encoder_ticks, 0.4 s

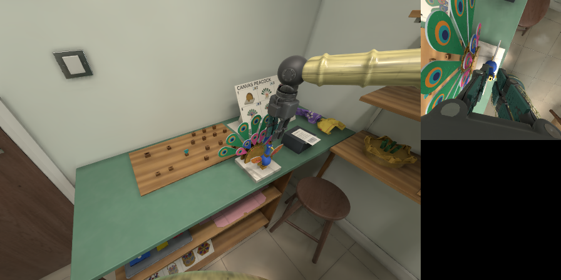R joints 136 49 50 114 -65 -77 111, 658 -248 207, 0 1 -100, -86 -51 0, 19. Torso joints 497. Base. Head 0 39. Camera 136 -2 597, 78 0 -63, 0 -100 0
3593,2608,2620,3344,1312,1168,3308,19,497,0,0,2048,2047,2491

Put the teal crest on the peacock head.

3613,2544,2657,3315,1359,1140,3337,26,497,0,0,2048,2047,2491
